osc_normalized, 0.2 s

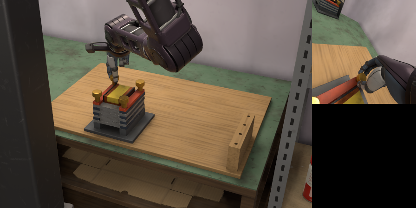R 445 -47 131, 0 0 -100, 92 40 0, 15, tips 11 25 104, 22 50 105, 6 54 105, -8 36 47, -18 35 43. Base. Camera -607 -414 700, 84 19 -51, 23 -97 1

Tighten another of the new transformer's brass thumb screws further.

[-0.004, 0.013, 0.002, -0.004, 0.010, -0.101, 0.98, 0.000, 0.000, 0.000, -0.002, 0.017, 0.009, 0.000, 0.000, 0.000, 0.000, 0.000, 0.000, 0.000, 0.000, 0.000, 0.000, 0.000, 0.000]
